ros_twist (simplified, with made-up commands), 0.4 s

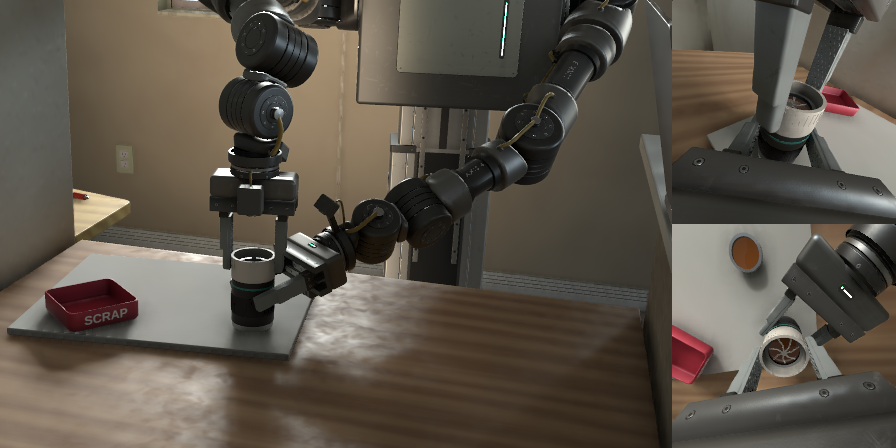R 650 -295 902, 0 0 -100, 2 100 0, 58. L 653 -296 856, 57 -78 -28, -81 -59 0, 57. Camera 1858 -143 1351, -95 -3 -31, -5 100 4

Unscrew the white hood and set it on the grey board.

right_twist: {linear: {x: 0.001, y: -0.001, z: 0.000}, angular: {x: 0.00, y: 0.01, z: 2.05}}
right_gripper: {position: 0.052}
left_twist: {linear: {x: 0.000, y: 0.000, z: 0.000}, angular: {x: 0.00, y: 0.00, z: 0.00}}
left_gripper: {position: 0.048}
